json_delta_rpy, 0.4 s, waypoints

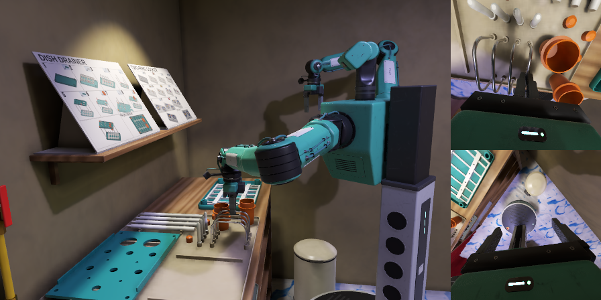R 399 -179 425, 0 0 -100, 0 -100 0, 110. L 296 488 97, 0 0 -100, 61 -79 0, 4. Base. Camera -530 1232 546, 74 -64 -19, -66 -75 -4

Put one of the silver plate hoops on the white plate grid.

{"right": {"position": {"x": 0.2, "y": 0.0, "z": -0.1}}, "left": {"position": {"x": 0.9, "y": -0.1, "z": 38.3}, "grip": 0.00}, "base": {"forward": 0.1, "left": 0.0, "turn_left": 0.0}}
